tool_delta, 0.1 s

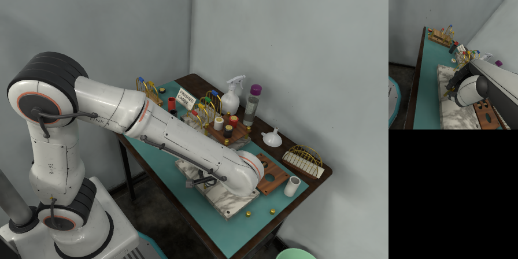R 77 714 515, -4 99 10, -15 -11 98, 1, tips 21 55 176, 35 77 179, 9 76 178, -14 61 79, -31 60 72. Base. Camera 808, 3 69 73, 100 -5 0

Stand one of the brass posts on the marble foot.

R500500503500500500499t505512497i497489496m500499499r500500500l501500500
